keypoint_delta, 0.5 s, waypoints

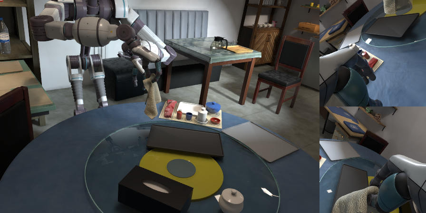R 6 473 1308, 15 99 -8, 88 -16 -45, 3, tips 23 49 152, 31 73 155, 6 72 154. L -63 649 1642, -1 100 -1, -84 0 55, 50, tips 21 -23 153, 30 -93 154, 6 -93 154. Base. Camera 794, 4 43 90, 100 -9 0

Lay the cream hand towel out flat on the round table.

R460469539515497491506497494t501519493i499484494m500493497 L500500500504500498496500503t500500500i500500500m500500500 B500500500
